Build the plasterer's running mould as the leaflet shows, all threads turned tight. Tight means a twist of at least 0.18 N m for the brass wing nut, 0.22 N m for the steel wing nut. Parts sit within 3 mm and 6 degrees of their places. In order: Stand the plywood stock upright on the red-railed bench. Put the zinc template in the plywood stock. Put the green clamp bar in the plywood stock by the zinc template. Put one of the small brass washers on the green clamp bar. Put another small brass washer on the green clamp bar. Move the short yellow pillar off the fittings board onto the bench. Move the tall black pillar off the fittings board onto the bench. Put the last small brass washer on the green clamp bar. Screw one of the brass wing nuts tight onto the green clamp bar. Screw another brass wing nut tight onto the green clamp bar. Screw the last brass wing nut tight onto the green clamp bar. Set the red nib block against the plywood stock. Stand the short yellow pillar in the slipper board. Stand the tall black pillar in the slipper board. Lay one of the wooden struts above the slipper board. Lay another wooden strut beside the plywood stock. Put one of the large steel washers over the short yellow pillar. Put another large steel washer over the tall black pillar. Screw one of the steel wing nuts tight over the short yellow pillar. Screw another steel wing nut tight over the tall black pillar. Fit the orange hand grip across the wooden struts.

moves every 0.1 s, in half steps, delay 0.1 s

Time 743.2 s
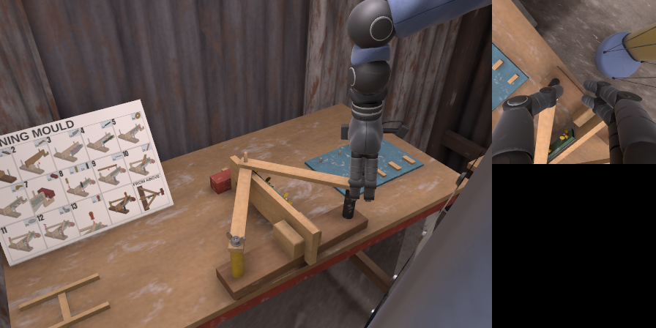C536 R559654431506599491477493403032t500470677i515526678m485525678e650526449

R461496528498500501500
R479498543498502501500t500501500
R499498547t500499501
R523498541e526500489
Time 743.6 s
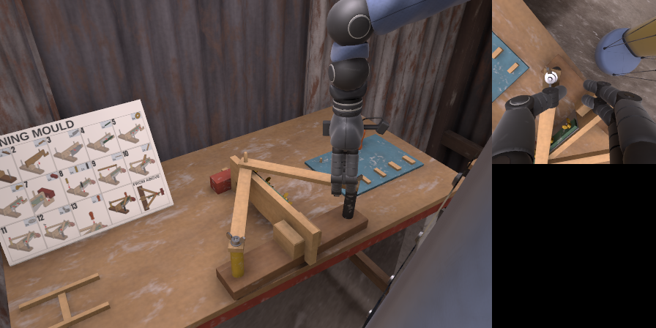C536 R553654440506599490476491403026t500477676i515526678m485525678e646526450

R538498529t500496501e541500484
R548498509503502501500t500496501
R549498487t500496501
R539498465t500497501
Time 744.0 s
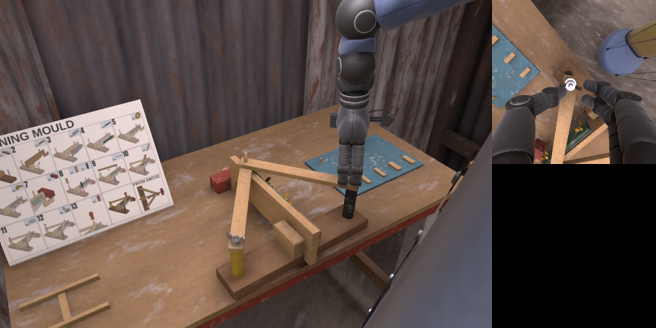C536 R561655443505599490475492403029t500473677i515526678m485525678e656527446

R522498452499502498500
R499498449
R479498452t500502499e478500510
R462498464500502500500t500503499e461494516
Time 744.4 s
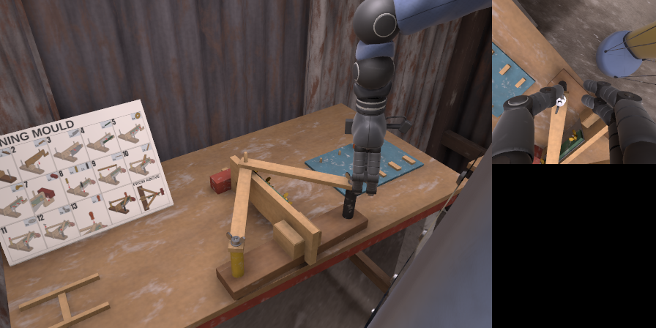C536 R564655434506599490474492404033t500469678i515526678m485525678e656528446

R451498481t500504499
R451496504
R458496525t500503499
R476498540500502500500t500501500
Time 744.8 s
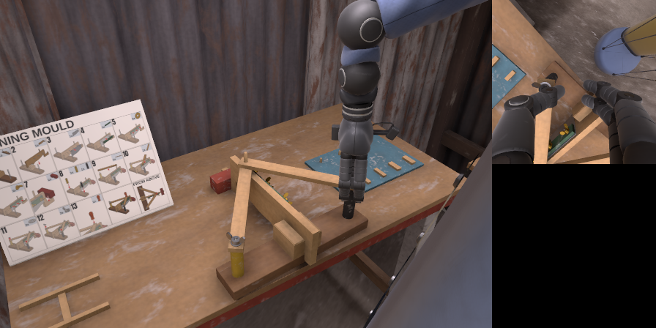C536 R553655434506599490473492404028t500475676i515526678m485525678e647526450

R495498546
R519498542t500498501
R536496532t500496501e541500484
R543498513
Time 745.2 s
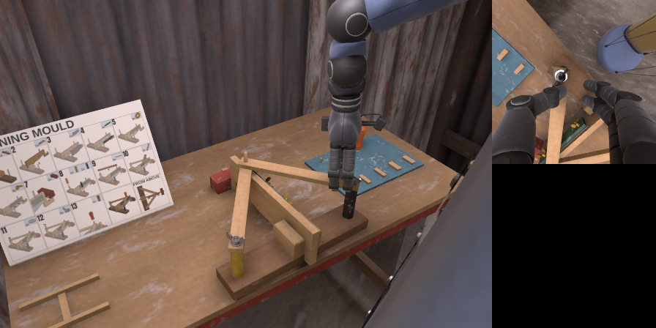C536 R556655443505599490472492404027t500476676i515526678m485525678e650526449

R536498494500502500500t500496501
R515498488t500496501
R497494491502502499500
R493484492505502502500
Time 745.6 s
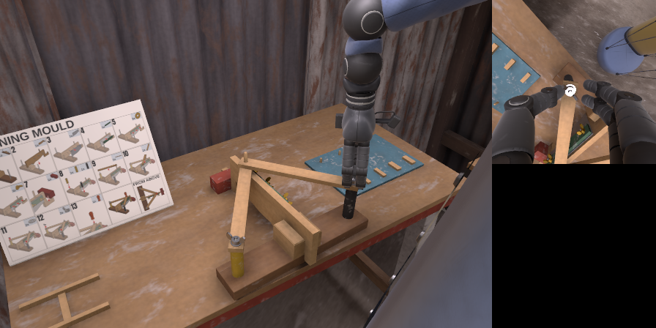C536 R560655443505599490472492404032t500471677i515526678m485525678e654527447

R497474497508500504500t500501499i500497500m500496500
R494474508510500505500t500502499i500496500
R491484516512500504500m500496500
R493496509512500504500i500496500m500496500
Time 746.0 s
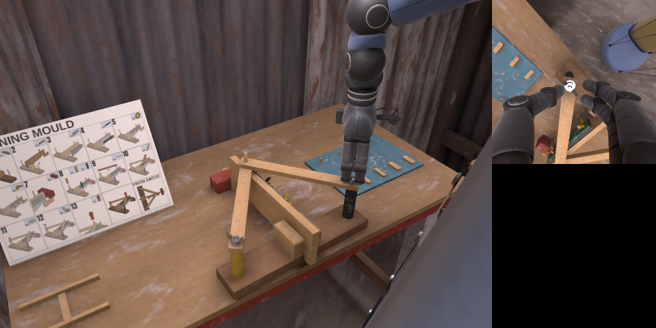C536 R559651445502600497471498404028t500472676i515522678m485522678e657526445

R497502497510500505500i500501500m500500501
Rt500501500i500501500m500501500
R502498495t500503500i500498500m500498500
Rt500504500i500496500
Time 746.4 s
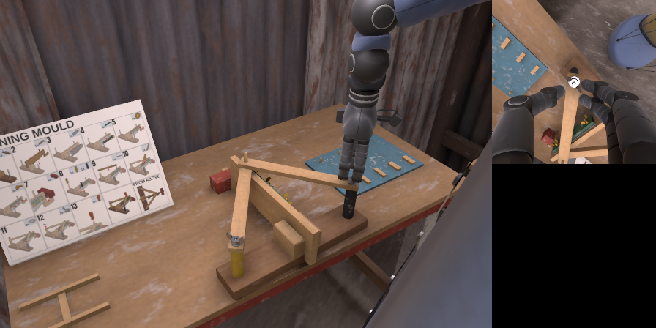C536 R559651445500600502471501404026t500473676i515522678m485521678e659527445

Rt500504500
Rt500504500
Rt500501500i500501500
R499498496i500500501m500499500
Rt500502500m500501500
R499498496t500501500i500499500m500499500
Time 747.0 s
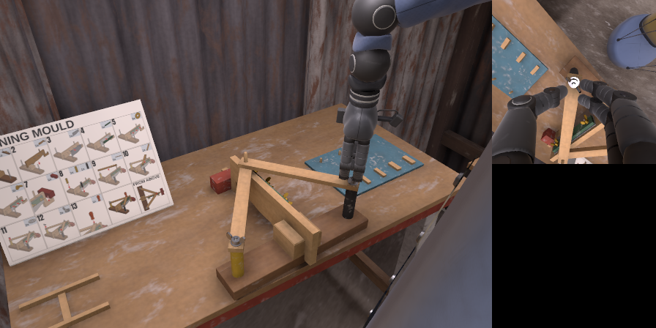C536 R559651445500600502471501404018t500478676i515519678m485518678e659527445

hold
Rt500502500m500501500
Rm500501500
R499498498500508500500t500501500
R500498500500522500500e506498498
R500502500500532500500
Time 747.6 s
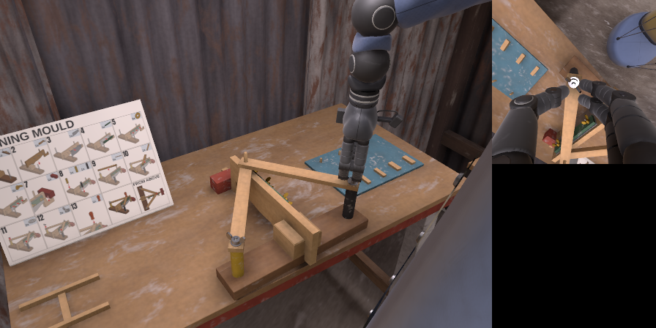C536 R559652445500600501464501407016t500480676i515518678m485519678e659527445

R500508500500538500500
R500514500500528500500
R500512500
R499508498500522500500
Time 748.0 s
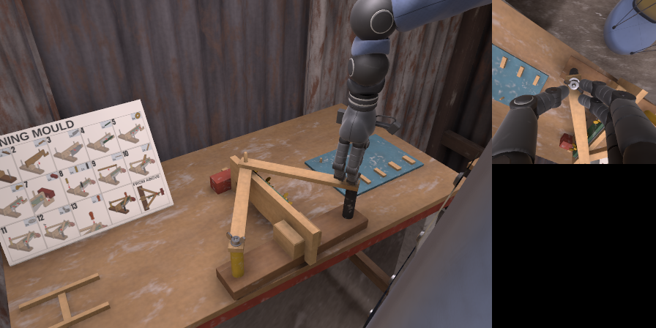C536 R559655445500600501446501416016t500480676i515518678m485519678e658528445

R502502499500558500500e506506498
R503498501501586502500
R503496503501596502500e511510494
R504496501498596501500
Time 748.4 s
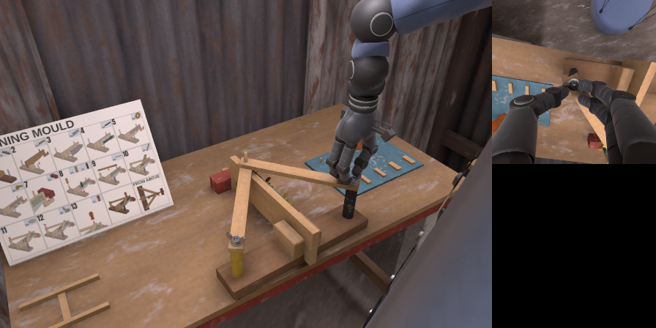C536 R560655446500600501407500464016t500480676i515518678m485519678e659529445

R504496499498598501500i500501500e513504495
R506496498501598502500
R505496496500596500500t500501500
R505498496500574500500e507510495
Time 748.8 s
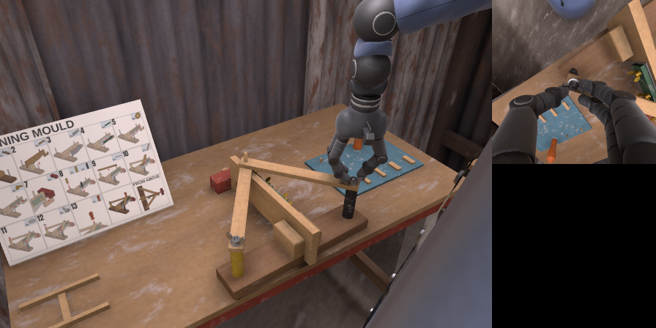C536 R561655446500600501403500526017t500479677i515518678m485519678e661531444

R501498497500538500500
R499496496
hold
Rt500501500
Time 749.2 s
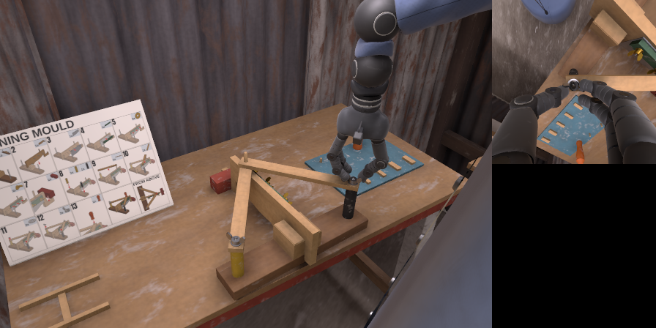C536 R561655446500600501409500541016t500480677i515519678m485519678e661531444

R499496496500518500500
R502496495501548502500
R502498495501552502500e509504495
R501498496500530500500t500502500i500500501
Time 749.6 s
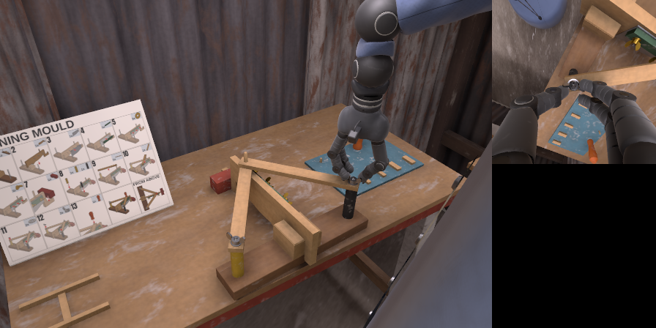C536 R562655446500600501422499562016t500480677i515519678m485519678e662531443

hold
hold
hold
R501498496501532502500
R502498493501558502500t500502499
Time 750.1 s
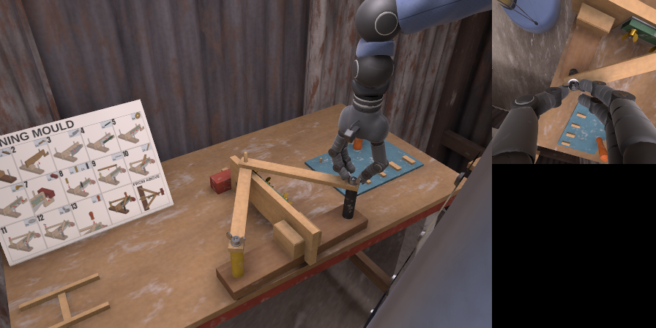C536 R562655446500600501430499571016t500480677i515518679m485519678e662531443

R500498494500546500500
R499498496i500500499
hold
hold
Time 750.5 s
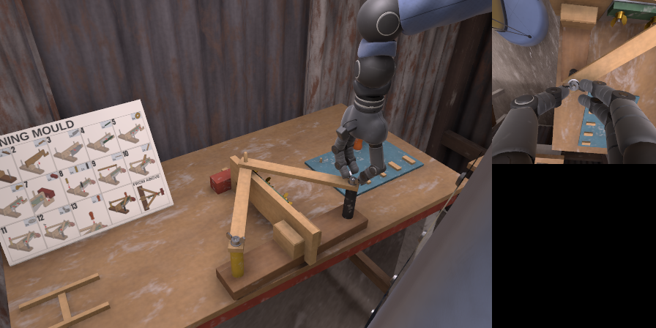C536 R562655446500600501445499583016t500480677i515519678m485519678e662532443

R499496496500532500500e506498498
R500496494500558500500
R500496494500544500500
Rt500502499
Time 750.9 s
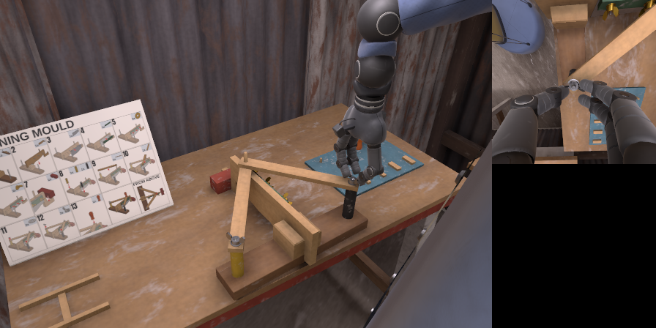C536 R562655445500600501468499595016t500480677i515519678m485519678e662532443

hold
Ri500499500
R499496498500506500500
R499498498500514500500
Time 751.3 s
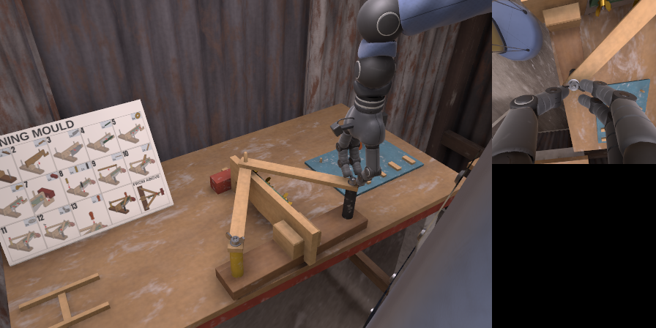C536 R562655445500600501471499596017t500480677i515519678m485519678e663532443

R499498496500520500500
R499498496502516499500
hold
R499498498500504500500
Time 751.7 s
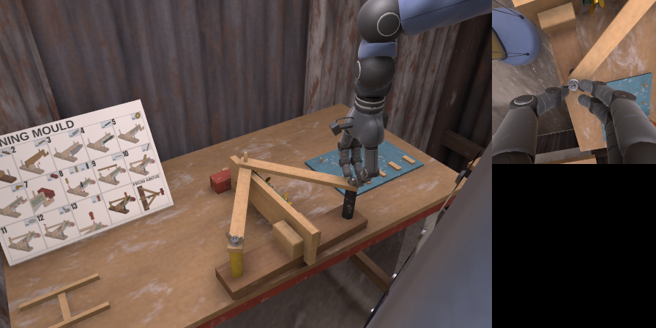C536 R562655445500600502477499597017t500479677i515519678m485519678e662533443

hold
Rt500503499
R499498498500498500500t500501499i500501500m500502500
R498498501502466499500i500502500e504494499
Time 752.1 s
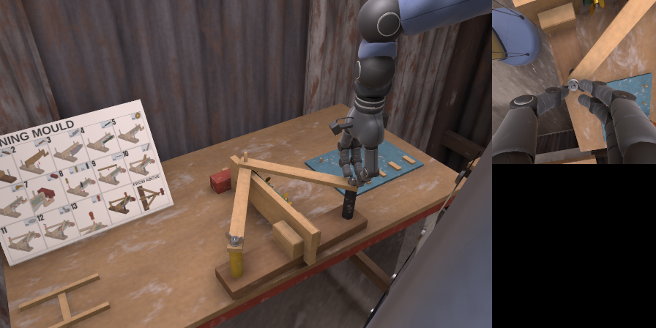C536 R562655445500600501472499596017t500479676i515519678m485520678e663533443

R499494503502438499500t500500499
R498476501499452498500i500503500
R499458496499480498500i500501500m500499500
R497444492502484499500i500499500
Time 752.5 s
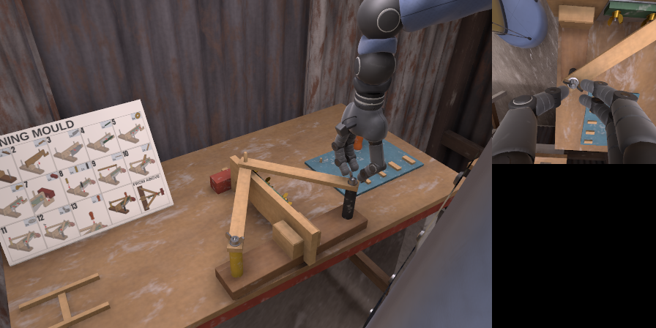C536 R562651446500600501446499584019t500480676i515521678m485520678e663530443

R492438490500470500500t500501501i500498500m500498500
R477438483499448498500t500499501i500499500m500499500e489472504
R460446471499430498500e467466514
R450460464501422497500t500501500i500499500m500499500e454472520
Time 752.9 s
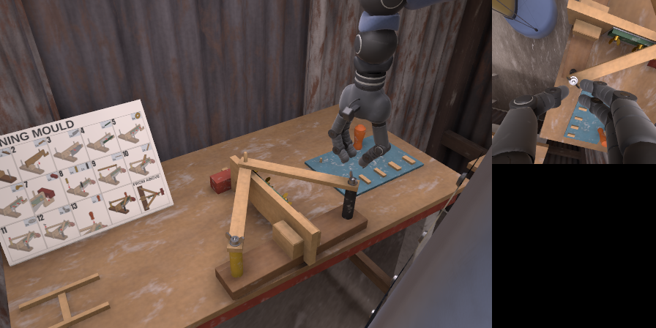C536 R556638441500600501415499553018t500479676i515519678m485519678e660524444

R446474461501420497500t500501500e446480523
R446486461499418498500e446484523
R449492463500420500500e451486519
R452496464500418500500e449490518
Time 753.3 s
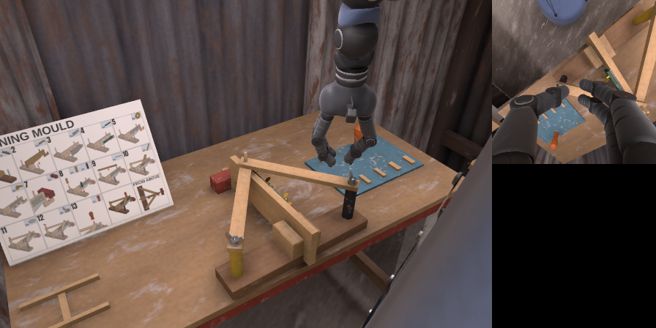C536 R546635435500600502400500502016t500480676i515519678m485518678e647519449

R454498465500418500500e448490516
R454500465499420498500
R454500465499420498500
R454502465500418500500
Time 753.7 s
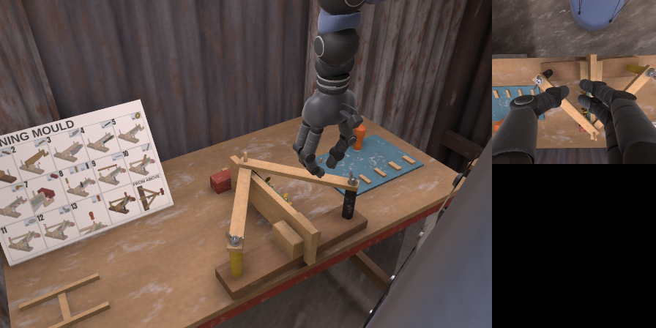C536 R536636428501600501417501444016t500480676i515519678m485518678e633517453

R457502466500420500500e453496512
R457504468500418500500e451490511
R455504467500418500500
R455506467500418500500
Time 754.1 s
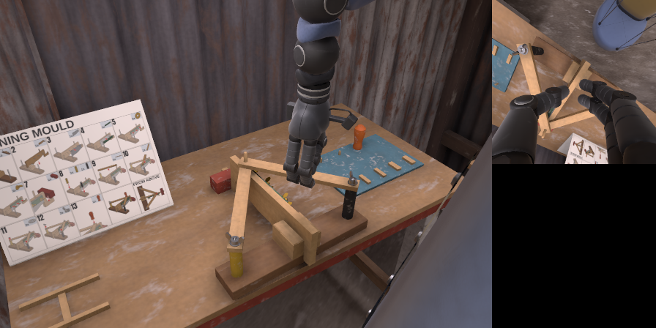C536 R526637422500600501464501407016t500480676i515519678m485518678e620515456

R455506467500418500500
R457508468500420500500e447496506
R457508466500418500500
R454508465500418500500
